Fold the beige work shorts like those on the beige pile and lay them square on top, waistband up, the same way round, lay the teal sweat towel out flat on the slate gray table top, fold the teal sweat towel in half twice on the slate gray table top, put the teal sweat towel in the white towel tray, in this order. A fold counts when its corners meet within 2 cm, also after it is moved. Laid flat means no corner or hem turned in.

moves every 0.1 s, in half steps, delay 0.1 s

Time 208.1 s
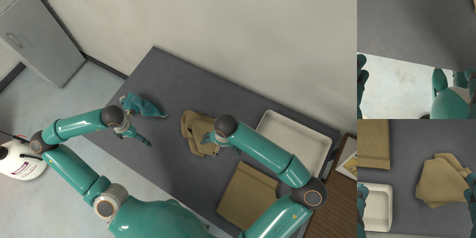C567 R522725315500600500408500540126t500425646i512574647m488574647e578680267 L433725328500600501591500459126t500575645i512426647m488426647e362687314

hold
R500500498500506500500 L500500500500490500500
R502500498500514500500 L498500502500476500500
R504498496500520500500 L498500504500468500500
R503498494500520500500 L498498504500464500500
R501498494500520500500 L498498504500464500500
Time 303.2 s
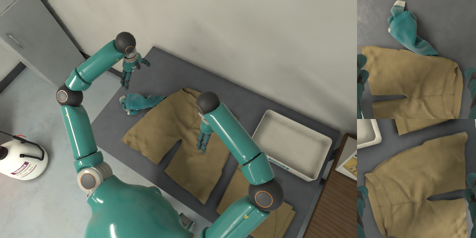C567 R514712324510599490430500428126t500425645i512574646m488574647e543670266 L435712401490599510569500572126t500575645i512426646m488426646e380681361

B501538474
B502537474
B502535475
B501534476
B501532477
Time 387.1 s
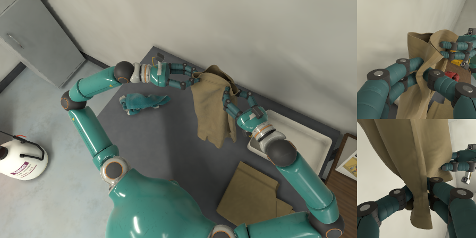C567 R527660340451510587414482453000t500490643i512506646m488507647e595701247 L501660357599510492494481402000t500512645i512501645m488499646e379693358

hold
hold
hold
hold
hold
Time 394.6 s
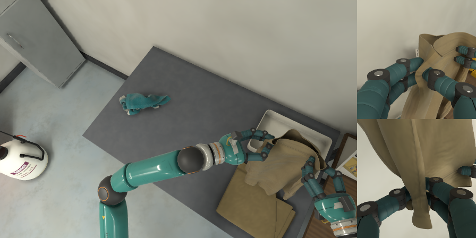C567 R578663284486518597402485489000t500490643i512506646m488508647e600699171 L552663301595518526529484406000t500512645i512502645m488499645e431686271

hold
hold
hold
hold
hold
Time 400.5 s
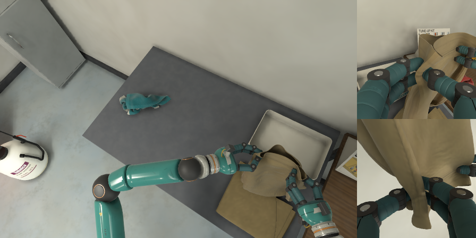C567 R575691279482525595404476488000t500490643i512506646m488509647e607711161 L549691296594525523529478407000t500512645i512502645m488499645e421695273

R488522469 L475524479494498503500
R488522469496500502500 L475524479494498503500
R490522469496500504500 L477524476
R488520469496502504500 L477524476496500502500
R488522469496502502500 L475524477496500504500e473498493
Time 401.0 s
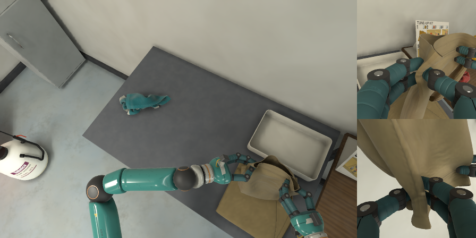C567 R571697273481527594404474488000t500490643i512506646m488509647e608713156 L544697290594528522529475408000t500512645i512502645m488499646e416695273

R488520469496502502500 L475522477496498504500e471494491
R486520469496502502500 L475522475496498502500
R488522467496502502500 L475524475496498502500
R488522469496500502500 L477524476496500502500
R488520469496500502500 L477522476496500504500
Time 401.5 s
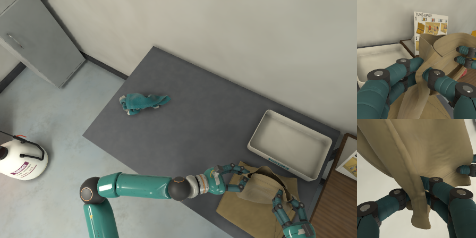C567 R566703265481530593405472489000t500490643i512506646m488509647e610714150 L539703282593530521530473408000t500512645i512502645m488499646e411696272

R487518471496502502500 L477522476496498504500
R487518471496502502500 L477522478496498502500
R489520471 L477522478496500502500
R489522471498500504500 L477520476496500502500
R486522469496500504500 L477522474496500502500
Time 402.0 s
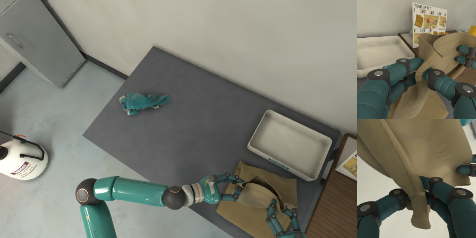C567 R561709258480532592405470490000t500490643i512506646m488509647e611715145 L535709276592533520530471409000t500512645i512502645m488499646e407697271

R486520467 L477524474496500502500
R486520467498500502500 L475522475496500502500
R486522469498500502500 L475522475496500502500
R486522469496500502500 L477522473496500502500
R484522468496500504500 L477524474496500502500
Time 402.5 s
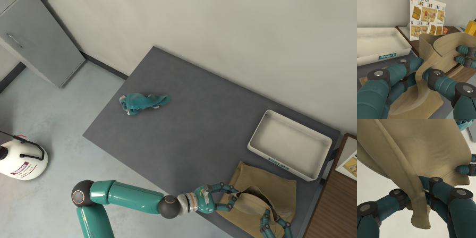C567 R556715251478534591406468489000t500490643i512506646m488509647e612716140 L530715268592534518529468410000t500512645i512502645m488499646e402699270

R484520468 L477522474496502502500
R486520469498500502500 L477520474
R487520471496498502500 L477520474496500500500e481500490
R487518473 L477520476496500502500e481498490
R489516473498500502500e499492478 L479518478496500502500e483498492
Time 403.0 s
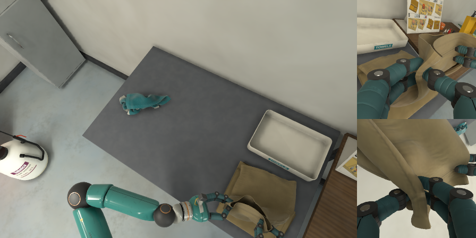C567 R552720243476535590407465488000t500490643i512506646m488509647e612717134 L525720260592536516528466410000t500512645i512502645m488499646e398700268

R489516475496500504500e499494478 L482516480
R491516479e500494480 L484516482496500502500
R492514481498500502500e500496482 L484514486496502502500
R494512483498500502500 L486512487496502502500
R496508486496500502500 L487510489
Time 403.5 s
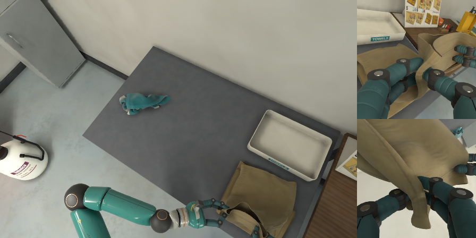C567 R548724238474536589408463488000t500490643i512506646m488509647e612716130 L522724255592537513527464411000t500512645i512501645m488499646e395700267

R499504492
hold
R502500496
hold
hold
hold
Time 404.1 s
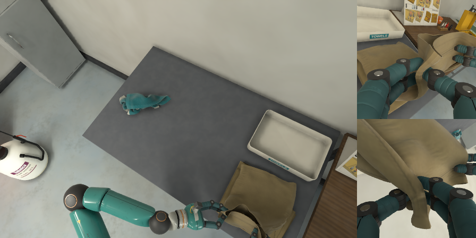C567 R547725237473537589408462488000t500490643i512506646m488509647e612715129 L521725254592537513527463411000t500512645i512501645m488499646e395700266

hold
hold
hold
hold
hold
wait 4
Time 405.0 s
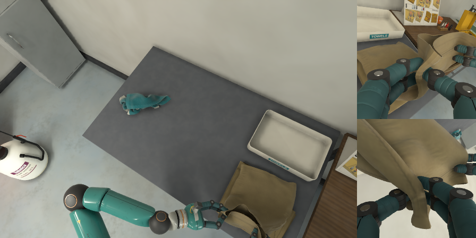C567 R547725237473537589408462488000t500490643i512506646m488509647e612715129 L521725254592537513527463411000t500512645i512501645m488499646e395700266

hold
hold
hold
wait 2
R506494503502502500500 L499494506
R511486509 L504486514502498500500
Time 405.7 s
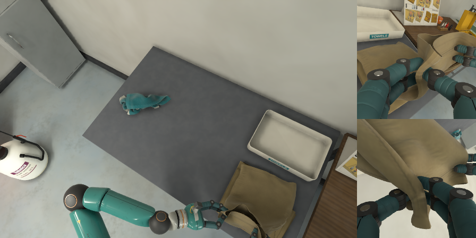C567 R548724237473537589408462488000t500490643i512506646m488509647e612716129 L521725254592537513527463411000t500512645i512501645m488499646e395700266

R514480515502502498500 L506480517
R516478518502502498500 L509478521502498500500
R516474520502502498500 L511474525502498500500
R519472522502504498500 L513472525504498500500
R521470524502504498500 L513470527504498500500
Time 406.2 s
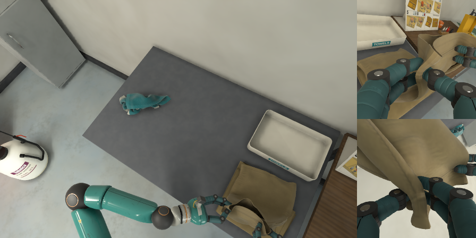C567 R551718243475536590407465489000t500490643i512506646m488508647e612714134 L525718260592536515528466410000t500512645i512501645m488499646e398699268

R521468526504502498500 L514468531
R521464526504502498500 L516466530502498498500
R521464526502504498500 L515464528504498498500
R521464526502504498500 L513462529504498500500e512484501
R519462524502502498500 L511462527504496500500e510480499
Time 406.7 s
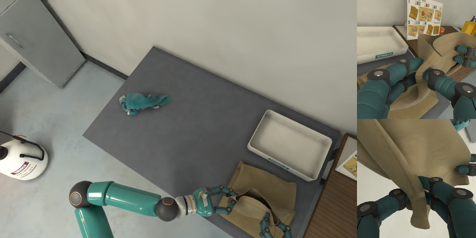C567 R556710250477534591406467489000t500490643i512506646m488508647e611713138 L530710267592535517528467410000t500512645i512501645m488499646e401697269

R518460520504502498500 L511462523
R514462516504502498500 L509464521502498500500
R512462515502504498500 L506462519504498500500
R509464511502504498500 L504464516
R507464507504502498500 L501462512504498498500
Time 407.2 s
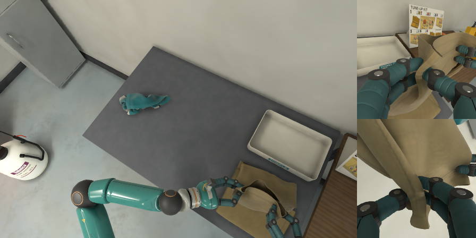C567 R559699255480533592405470490000t500490643i512506646m488508647e610710145 L533699272592533519530470409000t500512645i512502645m488499646e406693269

R507462505504502498500 L497462508504498498500
R505458505504502498500 L497460508504498498500
R503456506504502496500 L495458509504498498500
R500456504504504496500 L495458509504498500500
R498456504504504498500 L493458509504498500500
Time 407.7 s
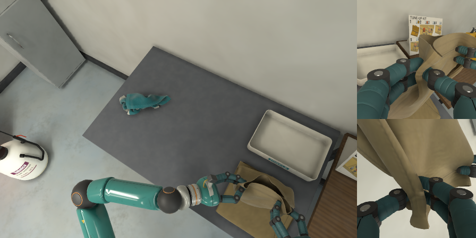C567 R560689257481531593404473490000t500490643i512506646m488508647e609707149 L534689274593531521530472409000t500512645i512502645m488499646e407691269

R500456504504502498500 L493458509504498498500
R498456504504502498500 L491458509506498497500
R498458504506504497500 L491460507e497484492
R498460502 L491462507504498500500
R498464502504502498500 L491466505504496498500
